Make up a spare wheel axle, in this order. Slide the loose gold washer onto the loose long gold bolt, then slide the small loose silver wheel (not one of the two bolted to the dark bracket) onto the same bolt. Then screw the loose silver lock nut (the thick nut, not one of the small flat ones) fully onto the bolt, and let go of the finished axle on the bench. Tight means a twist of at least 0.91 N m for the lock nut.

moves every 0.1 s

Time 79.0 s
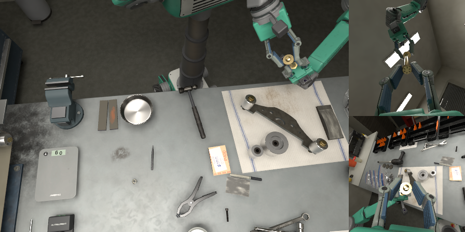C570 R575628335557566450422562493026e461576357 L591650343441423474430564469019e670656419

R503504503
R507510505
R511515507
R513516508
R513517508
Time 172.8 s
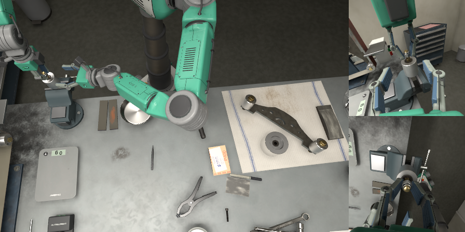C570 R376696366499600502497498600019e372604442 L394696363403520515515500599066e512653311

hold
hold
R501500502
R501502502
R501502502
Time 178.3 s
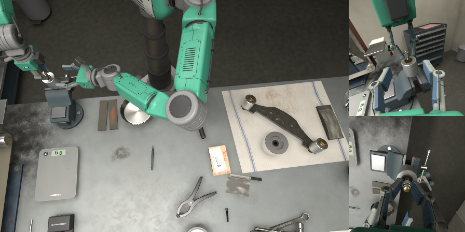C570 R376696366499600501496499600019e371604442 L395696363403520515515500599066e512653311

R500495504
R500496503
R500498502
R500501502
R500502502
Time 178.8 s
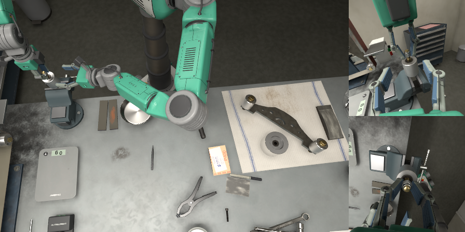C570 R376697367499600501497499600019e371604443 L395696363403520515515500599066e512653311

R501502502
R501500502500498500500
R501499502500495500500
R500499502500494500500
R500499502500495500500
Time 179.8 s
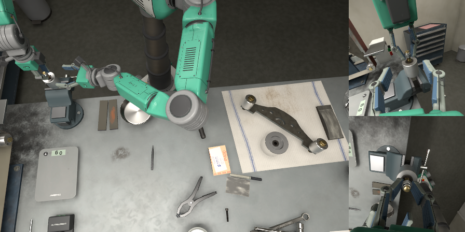C570 R376697367499600501500499600019e371605443 L395696363403520515515500599066e512653311

R500499501500507500500
R501499501500502500500
R500499502499498500500
R500499502499495500500
R500499502500494500500
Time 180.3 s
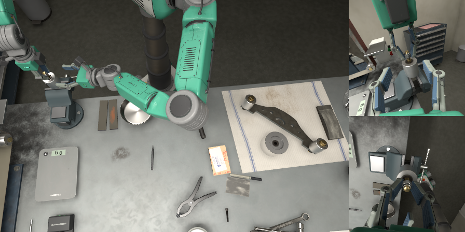C570 R376697366499600501499499600019e372604442 L395696363403520515515500599066e512653311

R500499502500496500500
hold
hold
R500496502
R500493502
R500491500
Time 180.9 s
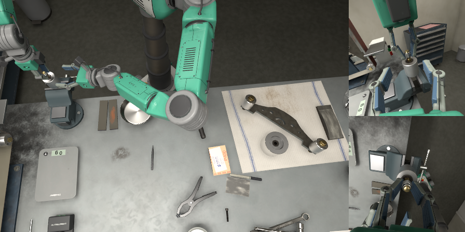C570 R376697367499600502497498600019e371604442 L394696363403520515515500599066e512653311

R501492498
hold
hold
R500499502
R500501502
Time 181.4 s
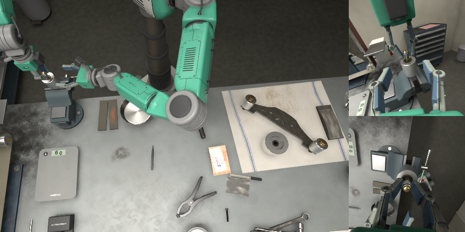C570 R376696365499600501497499600019e372604442 L395696363403520515515500599066e512653311

R500502502
R500502502
R500500502500498500500
R500499502500495500500
R500499502500494500500
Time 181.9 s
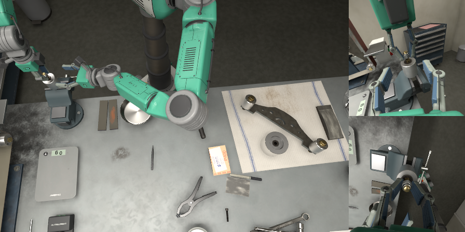C570 R376697365499600501492499600019e371605442 L395696363403520515515500599066e512653311

R500499502500495500500
R501499502500499500500
R501499502500504500500
R501499502500508500500
R500499502500508500500
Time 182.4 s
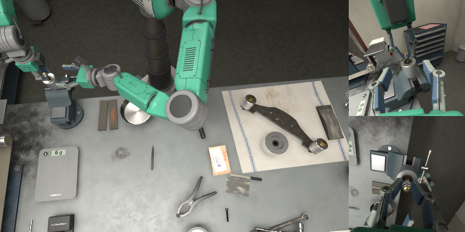C570 R376697365499600501497499600019e371605442 L395696363403520515515500599066e512653311

R500499502500508500500
R500499502500507500500
R500499502500503500500
R500499502500497500500
R500499502500494500500
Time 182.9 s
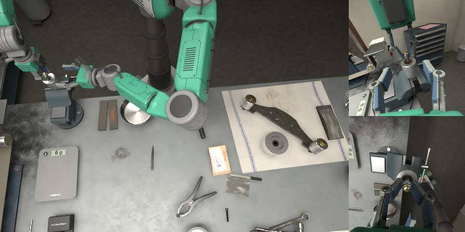C570 R376697366499600501501499600019e372605442 L395696363403520515515500599066e512653311

R500499502500494500500
hold
R500499502
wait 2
R500496502
R500493502
R500492504
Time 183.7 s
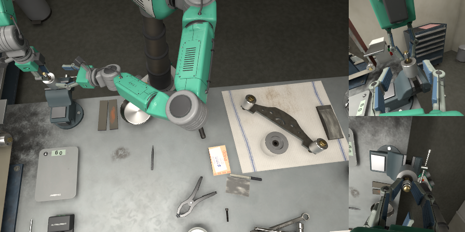C570 R376697366499600502497498600019e371605442 L395696363403520515515500599066e512653311

R500492506
hold
R500496503
R500499502
R500501502
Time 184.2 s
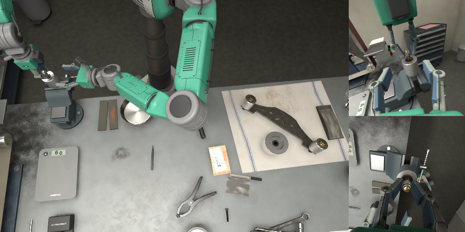C570 R376696367499600502497498600019e371604443 L395696363403520515515500599066e512653311

R500503502
R501502502
R501500502499497500500
R500499502499495500500
R500499502500494500500
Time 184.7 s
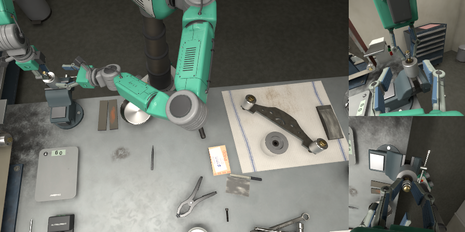C570 R376697367499600501494499600019e371605443 L395696363403520515515500599066e512653311

R500499502500495500500
R500499502500500500500
R500499502500505500500
R500499502500507500500
R500499502500508500500
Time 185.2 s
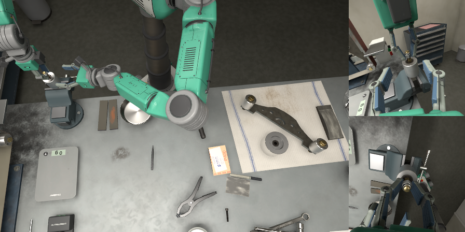C570 R376697367499600501495498600019e371605443 L395696363403520515515500599066e512653311

R500499502500508500500
R500499502500507500500
R501499501499502500500
R501499501499497500500
R500499502499495500500
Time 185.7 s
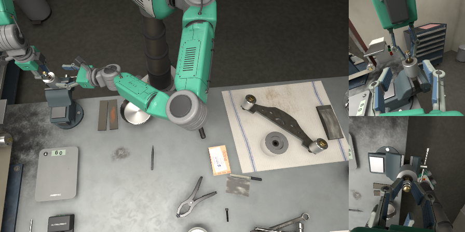C570 R376697367499600502502499600019e371604442 L395696363403520515515500599066e512653311

R500499502500495500500
R500499502500496500500
hold
hold
R500502502 L491500504500500500506
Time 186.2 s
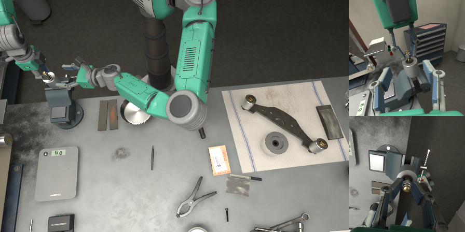C570 R376697367499600501497499600019e371605443 L395696363403520515515500599066e512653311

R500504502 L482503507
L476505508500499500500
L474506507
L474505506500499500500
L475504505
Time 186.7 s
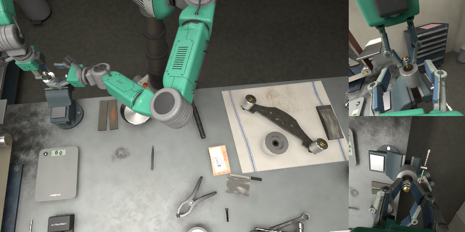C570 R376698367499600501497499600019e371605442 L383699366403519514514500599072e499655313

L479502504e483508506
L485501504e488508505
L492500503e493504503
Le497500501
hold
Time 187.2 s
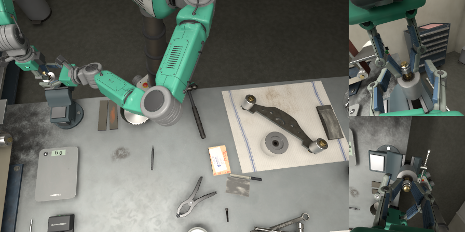C570 R376698367499600501497499600019e371605442 L376700367403519514514500599073e493657315

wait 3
L499499501
hold
L499499501
hold
hold
R500500503
R500496502
R500494502500497500500
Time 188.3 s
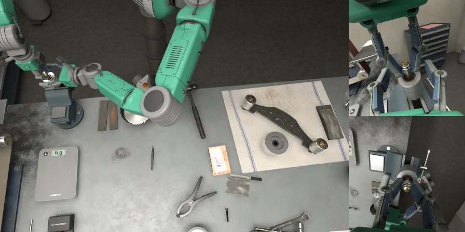C570 R376697367499600501497499600019e371605443 L376700367403519514514500599072e493657315

R500494501500494500500
R501495501500493500500
R501496501500494500500
hold
hold
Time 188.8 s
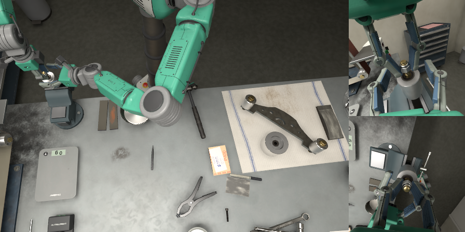C570 R376697366499600502487498599019e370605443 L376700367403519514514500599072e493657315

hold
R500497501
R500497500
hold
hold
R501499502
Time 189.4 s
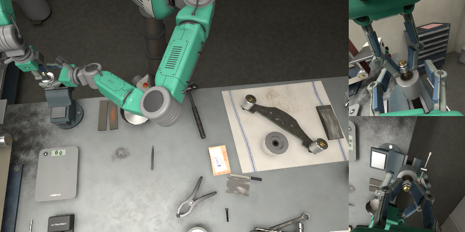C570 R375697366499600502487498599019e370605442 L376700366403519514514500599072e493657315

R501501502
R501502502
R500501502
R500500502e502503497
hold
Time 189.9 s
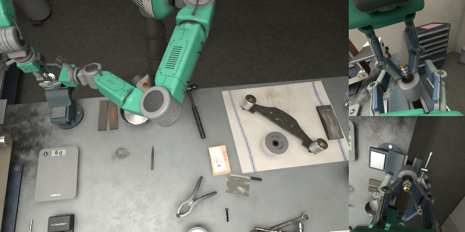C570 R376699366499600502487498599019e371606442 L376700367403519514514500599072e493657315

hold
hold
R500498502 L501500500500495500500
R500500502 L501501499500490500500
L501500500500492500500
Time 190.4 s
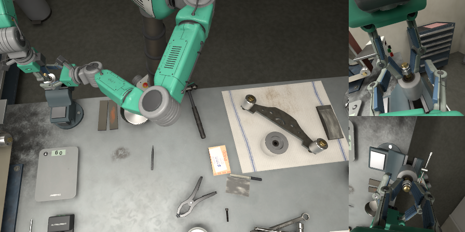C570 R376699366499600502487498599019e371606441 L376700366402520509509500600072e492657316

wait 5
L501498502
hold
hold
hold
L500498502500500500460
L500498502500500500460
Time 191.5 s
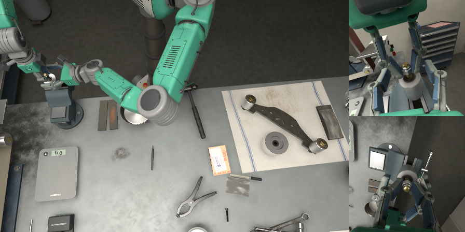C570 R376699366499600502487498599019e371606441 L376701366402519504504500600072e491657316

L500498502499500500460
hold
L500499502500500500460
L501499502500500500460
L501499502500500500460
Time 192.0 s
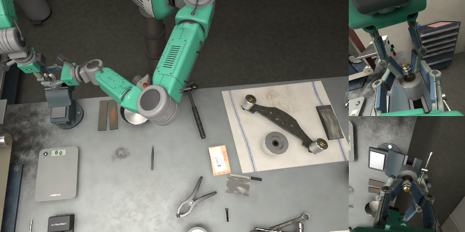C570 R376699366499600502487498599019e371606441 L376701366402519504504500600052e491657316

R500497502499499500500 L500498503500500500460
L500498503
hold
hold
hold
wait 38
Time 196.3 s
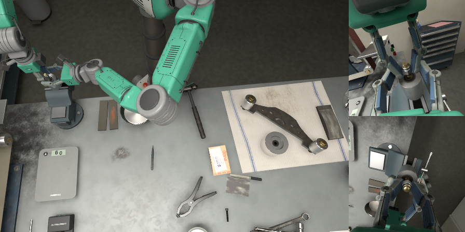C570 R376699366499600501487498599019e371606442 L376701366402520503504500600051e491656316

R500497502499503500500
R500497502499508500500
R500498502500521501500
R500499502500538501500
R501499501499539501500 L501496502500501500460
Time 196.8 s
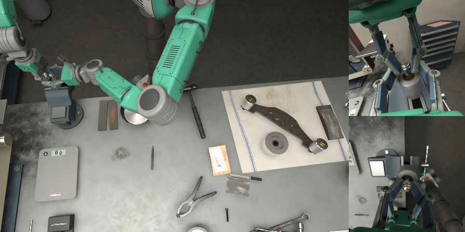C570 R376699366499600501514499599019e373604441 L376701366402520504504500600048e491657316

R500499501499526500500 L501495501500500501460
R500499501500514500500 L500494501500498501460
L500494500499497501460
L500494500499497501460
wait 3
L501494500
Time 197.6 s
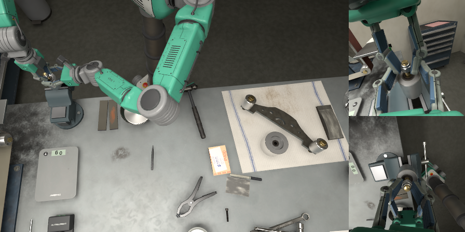C570 R376699366499600501531499595020e374603441 L376702366402521507507499600050e491656316

hold
hold
hold
L501494500499497501522
hold
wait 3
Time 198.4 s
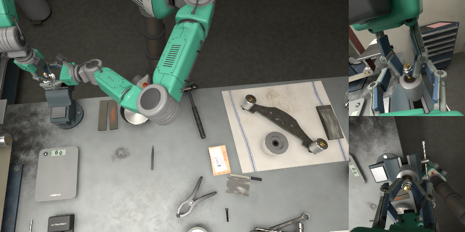C570 R376699366499600501535499594021e375603440 L376699366402519505505500600072e491655316

hold
R500500500500493500500
R500500501500477499500
R500500501500473499500
R499499502500485500500
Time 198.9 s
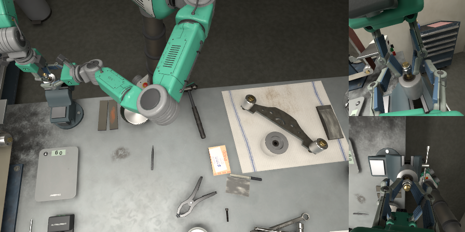C570 R376699366499600501509499600020e372605441 L376701366402520504504500600072e491656316

R500495502
R501488502
R501481502
R500477502
R500477502
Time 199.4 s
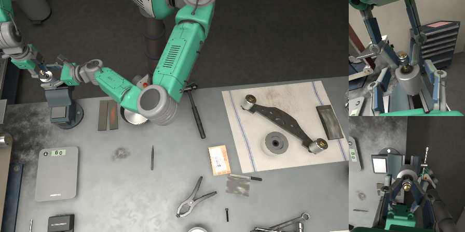C570 R376694366499600501508499600019e372603443 L376701366402520504504500600072e491656316

R500480503
R500485502
R501492502
hold
hold
hold
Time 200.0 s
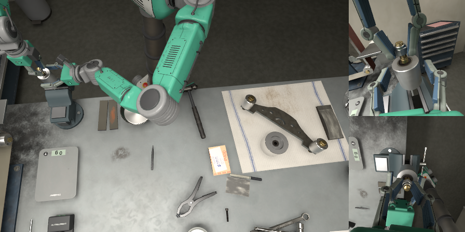C570 R376689366499600501508499600019e373600444 L376701366402520504505500600072e491656316

L500498502500500500460
L500498502500500500460
L500498502500500501460
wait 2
L501498502500500500460
L501498502500500500490
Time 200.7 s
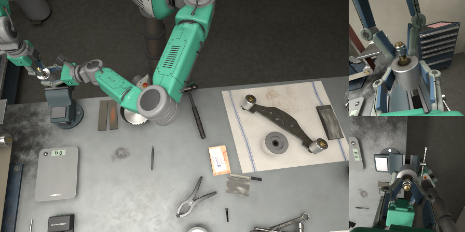C570 R376689366499600501508499600019e373600444 L376701366402519504504500600050e491657316

L500498502500500500490
L500498502500500500490
hold
hold
hold
hold
R500498502500500500520
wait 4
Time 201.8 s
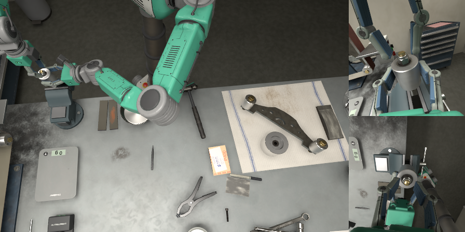C570 R376688366499600502508499600033e373600444 L376701366402520505505499600050e491657316

hold
R500496503
R500489503e503498499
R500481504
R499473508
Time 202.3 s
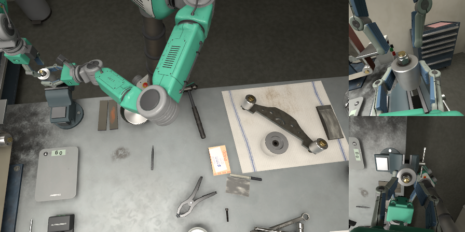C570 R375686366499600502508499600040e374598445 L376701366402519505505499600050e491657316

R495469517
R490468527
R488471533
R488477535
R489484533
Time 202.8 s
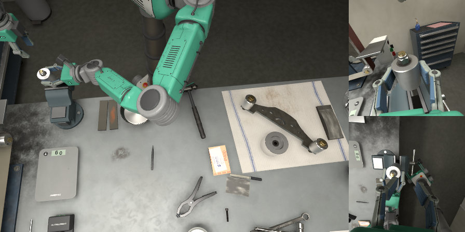C570 R371670379499600501508499600040e370587459 L376701366402519505505500600050e491657316

R491488528
R493490522
R495492516
R497494511
hold
